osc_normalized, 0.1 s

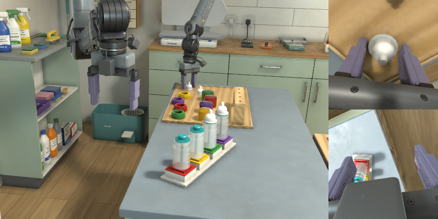R 369 -436 282, 0 0 -100, -94 -35 0, 94. L -58 502 24, 0 0 -100, -31 -95 0, 50. Base. Camera 1040 -1088 605, -58 74 -35, 78 62 2

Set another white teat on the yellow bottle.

[0.000, 0.000, 0.000, 0.000, 0.000, 0.000, -1.00, 0.000, 0.000, 0.004, 0.000, 0.000, 0.000, 0.47, 0.000, 0.000, 0.000]
